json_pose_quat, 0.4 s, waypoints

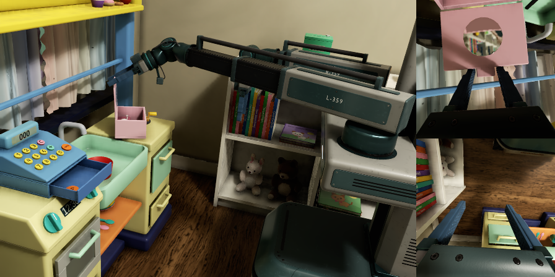R 451 -260 78, 0 0 -100, 0 100 0, 80. L 894 -35 193, 77 38 -51, -44 90 0, 42. Camera 242 1170 590, 21 -89 -40, -96 -27 10
{"right": {"position": [0.451, -0.260, 0.078], "rotation": [0.000, 0.000, -1.000, 0.000], "gripper": 0.080}, "left": {"position": [0.894, -0.035, 0.193], "rotation": [0.480, -0.198, 0.847, 0.113], "gripper": 0.042}}

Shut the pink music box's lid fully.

{"right": {"position": [0.451, -0.260, 0.077]}, "left": {"position": [0.840, -0.062, 0.173], "rotation": [0.437, -0.203, 0.870, 0.104]}}
